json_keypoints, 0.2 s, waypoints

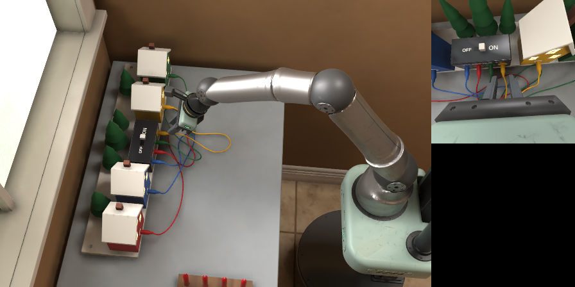R 669 -132 91, 52 0 -86, -1 -100 0, 25. Camera 463 724 1441, 5 -51 -86, -100 -9 0
{"arm": {"points": [607.3, -131.3, 193.3, 669.4, -109.4, 90.5, 669.1, -154.2, 90.6]}}

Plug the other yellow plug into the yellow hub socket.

{"arm": {"points": [571.5, -131.8, 229.0, 632.6, -89.7, 125.6, 632.1, -174.4, 125.5]}}
